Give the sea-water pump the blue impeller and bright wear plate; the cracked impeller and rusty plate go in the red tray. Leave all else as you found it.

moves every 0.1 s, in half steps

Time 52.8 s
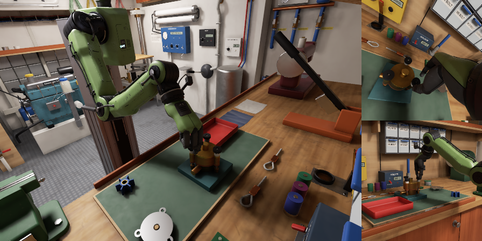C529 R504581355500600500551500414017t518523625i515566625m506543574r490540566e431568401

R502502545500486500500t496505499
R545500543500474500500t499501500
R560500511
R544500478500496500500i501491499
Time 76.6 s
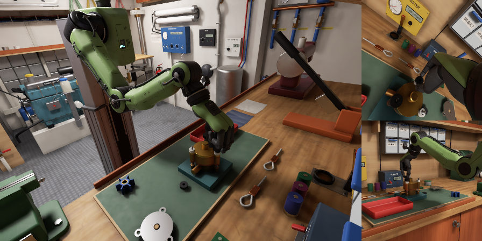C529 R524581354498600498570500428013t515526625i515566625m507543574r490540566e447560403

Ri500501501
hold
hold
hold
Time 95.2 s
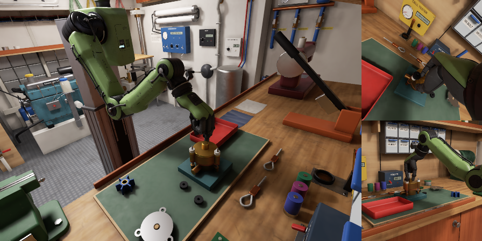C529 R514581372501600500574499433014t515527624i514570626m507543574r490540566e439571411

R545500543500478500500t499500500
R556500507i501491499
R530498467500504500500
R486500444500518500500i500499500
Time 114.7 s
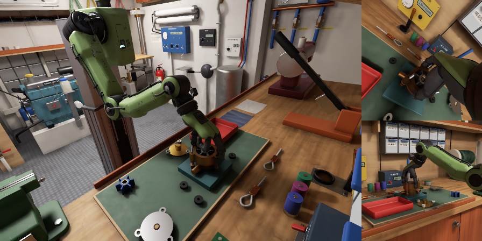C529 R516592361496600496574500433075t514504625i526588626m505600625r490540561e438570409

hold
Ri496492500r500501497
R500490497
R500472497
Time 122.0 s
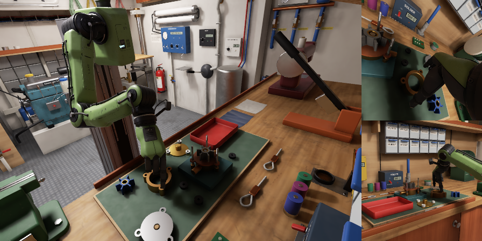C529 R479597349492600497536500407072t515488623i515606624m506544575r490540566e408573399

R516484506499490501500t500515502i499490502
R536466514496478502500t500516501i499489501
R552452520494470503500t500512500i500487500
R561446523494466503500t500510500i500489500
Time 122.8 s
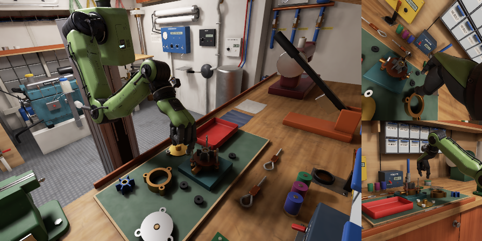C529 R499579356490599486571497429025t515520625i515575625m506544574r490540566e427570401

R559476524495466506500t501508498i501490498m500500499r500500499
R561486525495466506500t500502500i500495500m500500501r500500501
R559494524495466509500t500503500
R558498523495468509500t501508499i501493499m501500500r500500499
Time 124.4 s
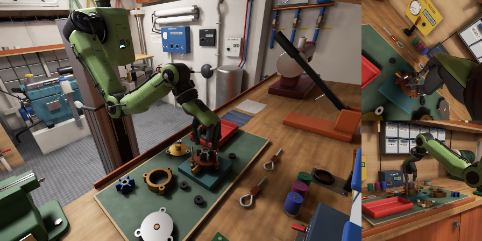C529 R516585361491599488582500443020t515523624i516571625m507544575r490540566e440568407

R500540500501500499500
R500528500
R500514500
hold
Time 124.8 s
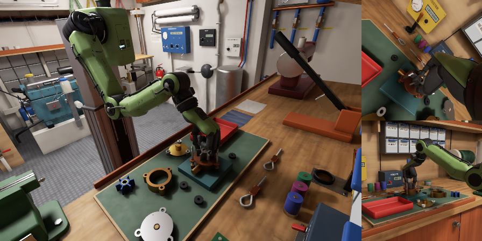C529 R516590361492599488582500443020t515523624i516571625m507544575r490540566e438570409

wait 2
Rt500504500i500497500
hold
Rt499504500i499497500
Rt499503500i499497500
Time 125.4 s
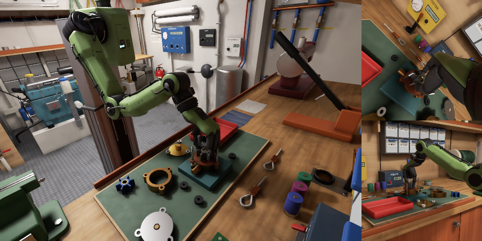C529 R516590361492599488582500443015t515526624i515569625m507544575r490540566e438570409

Rt500503500i500497500
Rt500504500i500501500
Rt500504500
Rt500503499i500496499
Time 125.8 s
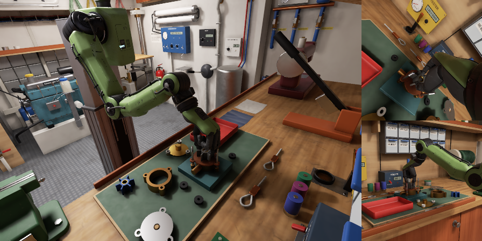C529 R516590361492599488582500443013t515529624i515569625m507544575r490540566e438570409

Rt500508498i501489498m500500497r500500497
Ri501490498
Rt501508498m500500497r500500497
Rt501509498m500500497r500500497
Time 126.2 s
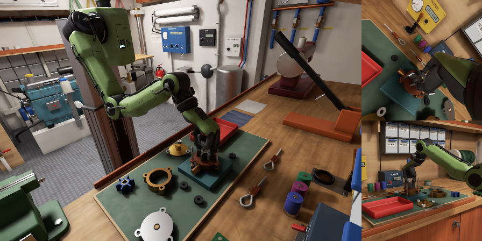C529 R516590361492599488582500443011t515529624i515567625m507544571r490540563e438570409

Rm500500497
Rm500500497r500500497
hold
R500490500m500500497r500501497
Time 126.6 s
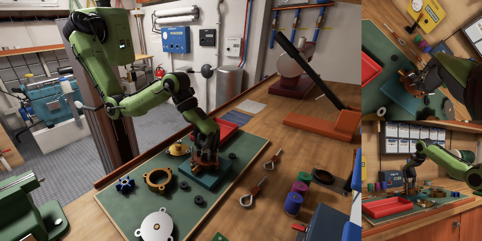C529 R516590361492599488582500443011t515529624i515567625m507544568r490540559e438570409

R500472500500500500500
R500452500m500500497r500501498
R500440503499500501500
R501434501m500501498r500501499
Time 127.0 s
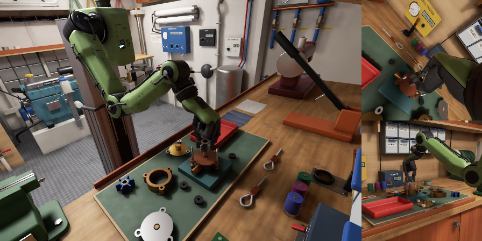C529 R516580361491599488582500443011t515529624i515567625m507544564r490541557e441567407

R500434500
R505444513500496500500
R514460535500488500500m500500499r500501499
R527480560503480500500
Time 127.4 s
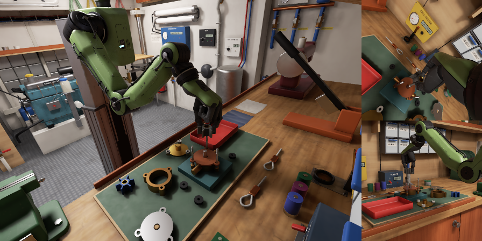C529 R518569366492599487585500447011t515529624i515567625m507545563r490543556e446564407

R536494576503474500500
R542506587503470500500
R543512590503468500500
R541520589503468500500
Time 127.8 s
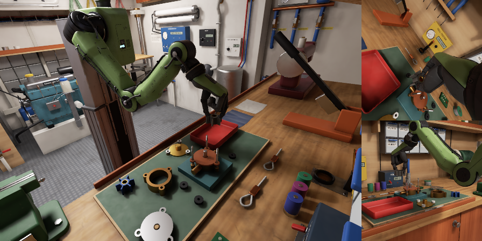C529 R525570381494599488593501464011t515529624i515567625m507545563r490543556e451565417

R538532586503468500500
R535544583503470500500
R535550580501472499500
R535552578501474499500
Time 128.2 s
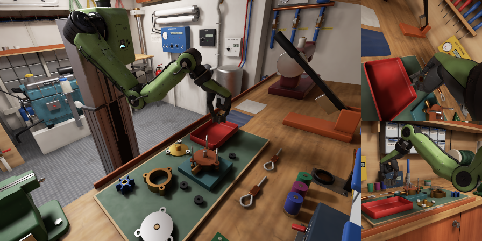C529 R534580400498599488599501488011t515529624i515567625m507545563r490543556e454568430

R535554578501474499500
R533548571501476499500
R527540560501480499500t501510497i502491498
R518526540501488499500t501512497i502489498
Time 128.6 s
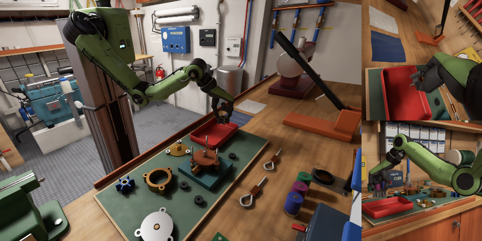C529 R540590413500599489600500504011t515530624i515567625m507545563r490543556e454569440

R507512520
Rt501507498i501492498
hold
hold
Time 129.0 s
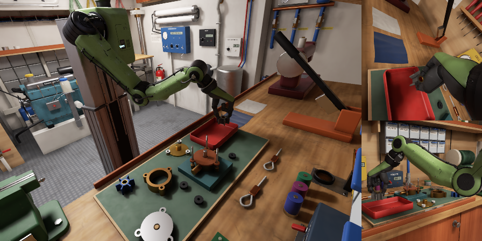C529 R540590415500599490600500505011t515529624i515566625m507545563r490543556e454569441

hold
R504518501
R509536502
R507546501497498500500
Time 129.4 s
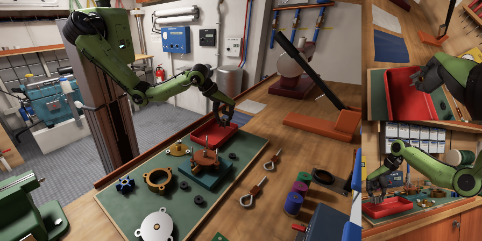C529 R541595415500599489600500505011t515529624i515566625m507545563r490543556e454570441

R503542500
R500536500
R500526500
R500514500
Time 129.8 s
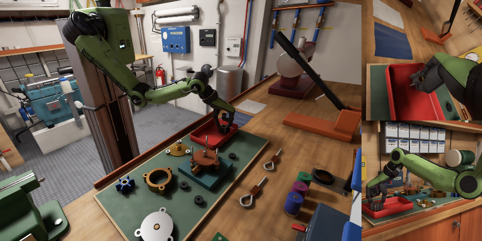C529 R542602415500599488600500506011t515529624i515566625m507545563r490543556e452571442

hold
hold
hold
Rt500504499i500496499
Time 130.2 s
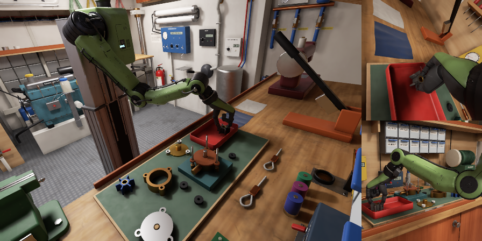C529 R542602415501599488600500506012t515529624i515566625m507545563r490543556e452571442

Rt500499500i500499500
Rt500499500i500501500
Rt500498500i500503500
Rt500498500i500503500
Rt500498500
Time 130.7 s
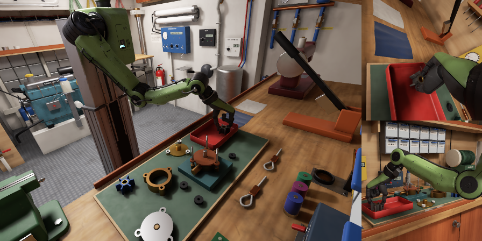C529 R542602415501599488600500506016t515526624i515570625m507545563r490543556e452571442

Rt500497500m500499504r500499503
Rm500499506r500498506
Rt500498500m499500507r500497507
Rm499500506r500499505
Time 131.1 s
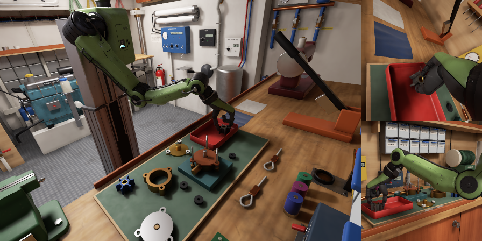C529 R542602415501599488600500506018t515524624i515570625m507544569r490541561e452571442

R500488500m500500502r500500504
R500468500m500500502
R495454487503506500500m500500502r500500502
R483448465503514500500
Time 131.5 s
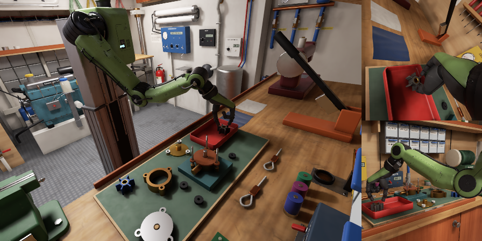C529 R541595413500599489600500503019t515523624i515571625m506543573r490540566e453570441

R473452443503524500500m500500502
R467458427501530499500
R465464420501534499500
R464466418503534500500
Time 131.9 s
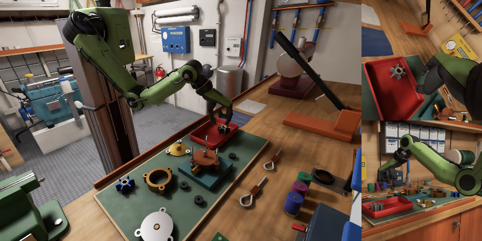C529 R534587398500600491598499481019t515523624i515571625m506543574r490540566e451571432

R463466418503534500500
R463466418503534500500
R464468418503534500500
R464468418501534499500
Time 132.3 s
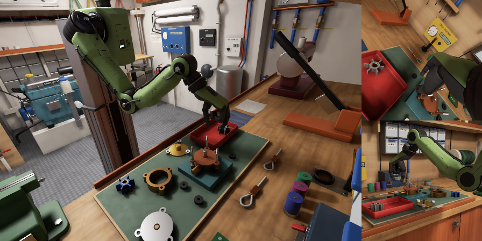C529 R526580382498600493590499457019t515523624i515571625m506543574r490540566e448569420

R462474417500534500500
R462478417501534501500
R464488421501532501500
R468494431500528500500
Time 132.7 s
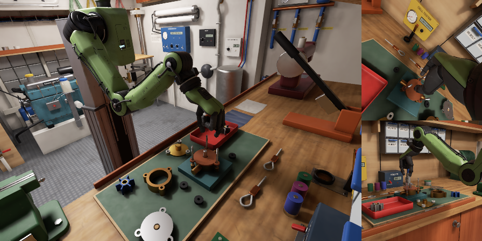C529 R519576365496600495578500437019t515523624i515571625m506543574r490540566e445566409

R476498452500520500500
R489498476500510500500
hold
hold
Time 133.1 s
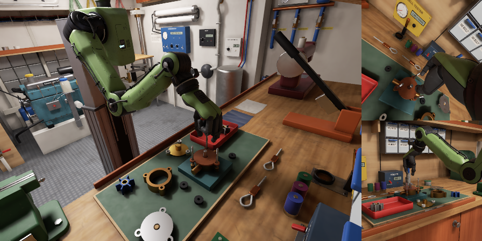C529 R517576361496600496573500432019t515523624i515571625m506543574r490540566e443565405

hold
hold
Rt500499500i500502500m500500501
Rt500491502i501511502m499501512
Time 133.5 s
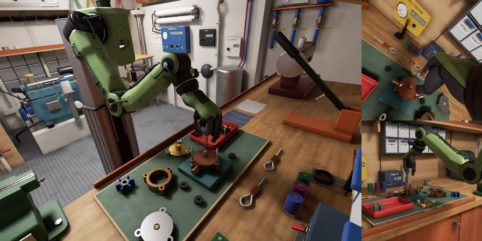C529 R517576361496600495573500432020t515522624i515572626m506543575r490540566e443565405

Rt500479502i503522502m498515535
Rt500471499i507528499m499537545
Rt500475497i506522497m499557535
Ri505512497m502543514
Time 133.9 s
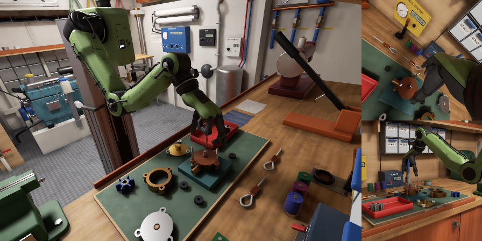C529 R517576361496600495573500432081t515494625i521601626m505580624r490540566e443565405

Rm502526502
Rm501510499
hold
R500512500
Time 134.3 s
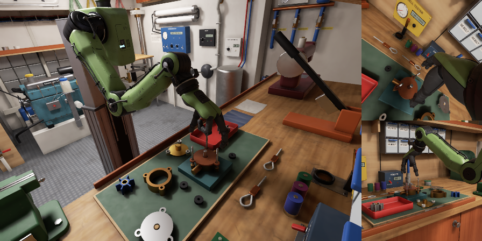C529 R517576361496600495573500432096t515488623i524606624m506606625r490540566e443565405

R499532501
R500550503
R501560501501500499500
R500560500
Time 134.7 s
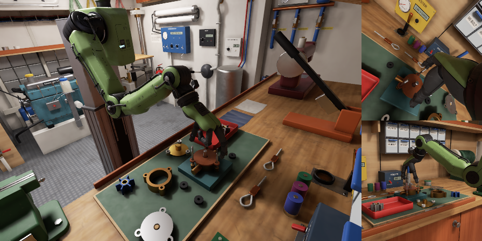C529 R517587361496600496573500432096t515488623i524606624m506606625r490540566e440568407

R500554500
R500542500
R499532501
R499520501500500500500
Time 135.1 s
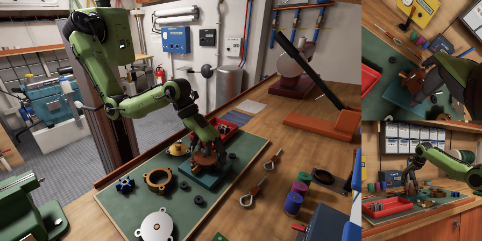C529 R517595361497600496574500432096t515488623i524606624m506606625r490540566e438570409

hold
hold
hold
Rt500507501i500488501m500491500
Rt500511501i500484501m500488500
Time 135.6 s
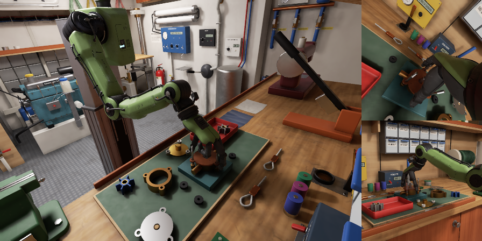C529 R517595361497600496574500432096t515490624i524602625m506604625r490540566e437570409

Rt500514501i500487500m500488500
R500500500t500512500i500502500m500498500
Rt500505501i499497501m500497500
Rt500516502i498490501m501490500r500500498
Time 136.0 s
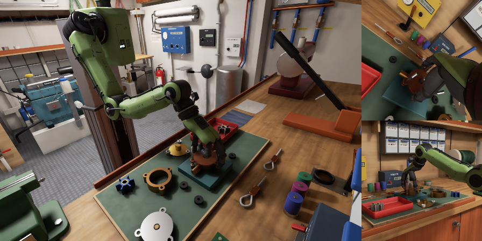C529 R517595361497600496574500432082t515500624i525595625m506599625r490540566e437570409

Rt501527500i498482500m501482499r500500497
Rt501531499i498483500m500481499r500500497
Rt501532498i498487500m501481499r500500497
Rt501532498i497492500m501478499r500500497
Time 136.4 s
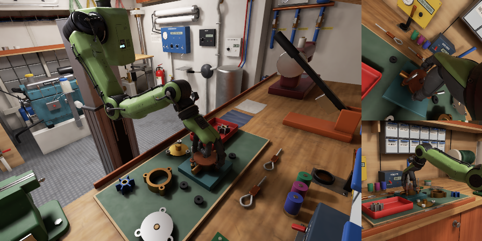C529 R517595361497600496574500432075t515501625i525585626m505597625r490541562e437570409

Rr500500497
Rm502478498r500501497
hold
R499492499r500501497
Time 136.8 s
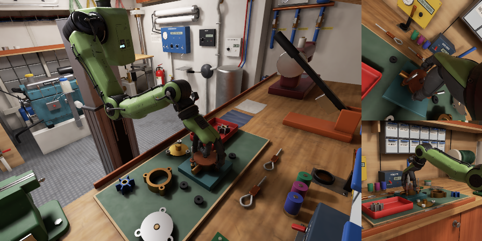C529 R517595361497600496574500432075t515501625i525585626m505598625r490541559e437570409

R499476499
R500460497
R499450499t500531497r500501499
R499444499
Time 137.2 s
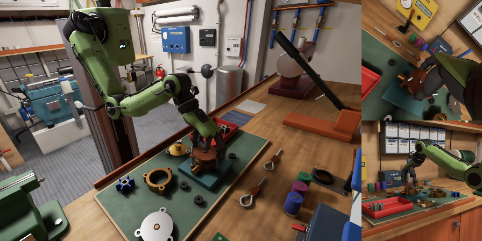C529 R517589361496600496573500432075t515502625i525585626m505598625r490542556e439569408

R499444499499500501500
R500446497
R499448499
R500452508500498500500
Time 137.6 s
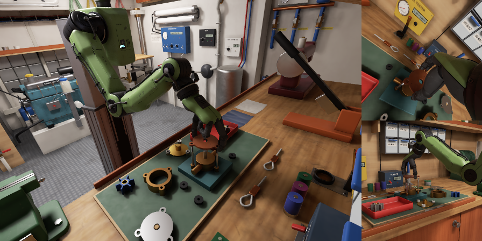C529 R517580361496600496574500432075t515502625i525585626m505598625r490543556e442566406

R504464528500492500500
R511478556500484500500
R517494583501476499500
R519504598503470500500
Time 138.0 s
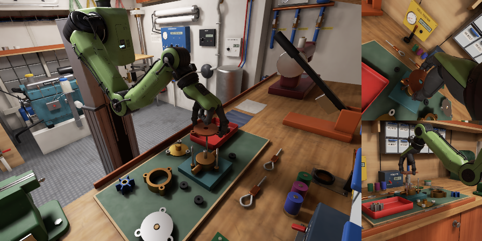C529 R519574371497600496580500441075t515502625i525585626m505598625r490543556e445567411

R519504604503466500500
R518510603503464500500
R519524598501464499500
R517546586501470499500
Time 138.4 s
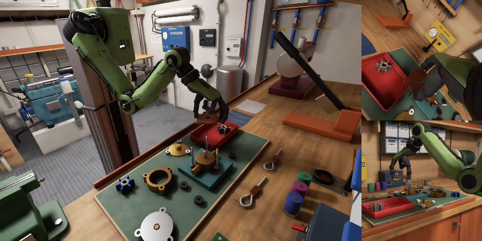C529 R522576389498600496591500460075t515502625i525585626m505598625r490543556e447571425

R513568572503476500500
R510574558501480501500
R508566545500484500500
R506546529501490499500
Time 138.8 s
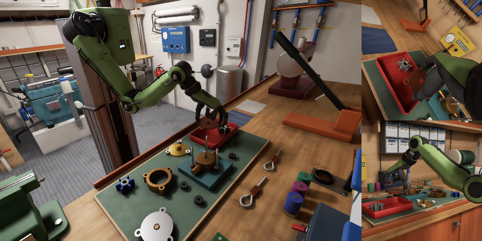C529 R525591404499600496597500477075t515502625i525585626m505598625r490543556e443576436

R502520515
hold
Rt500531498i496491499m503478498
R500498500500500500500
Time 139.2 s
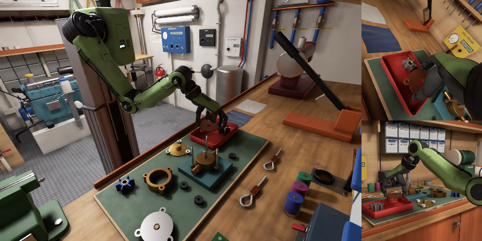C529 R525593406499600497598500479075t515502625i525585626m505598625r490543556e442577438

hold
hold
R501518499
R503538500
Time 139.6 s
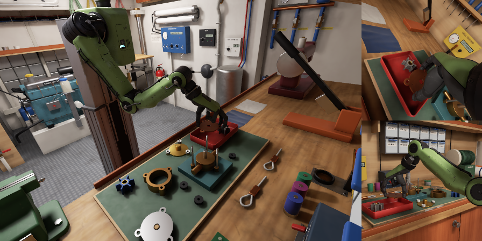C529 R526595406499600497598500479075t514501625i524585626m505598625r490543556e442577438

R500546500
R500542500
R500534500
R500524500t503532498i497492500
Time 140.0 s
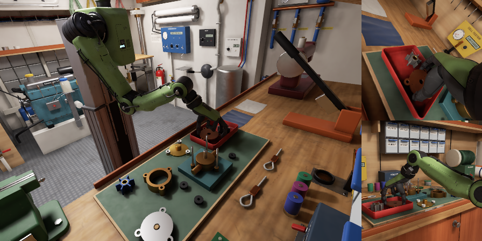C529 R526604406499600496598500479075t514501625i524585626m505598625r490543556e439578439

R500512500
R499504499500500500500
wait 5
R500500497
hold
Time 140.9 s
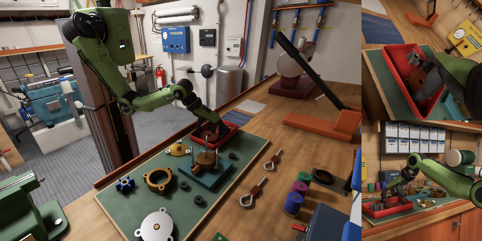C529 R526605406499600496598500479075t515501625i525585626m505598625r490543556e439579439

hold
Rt501524500i497494500m502483500
Rt500508500i499498500m501494500
Rt500499500i500501500m500501500
Rt500498500i500502500m500502500
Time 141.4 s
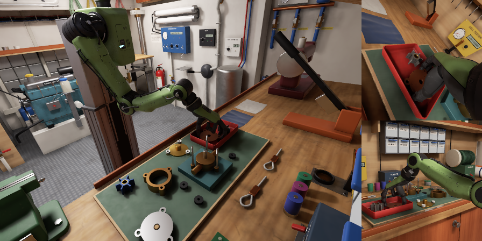C529 R526605406499600496598500479077t515500624i525585626m505599625r490543556e439579439

Rt500498500i500504500m500503500
Rt500496500i500505500m500505500
Rt500494500i500513500m500508500r500498504
Ri499512500m501509499r500497506
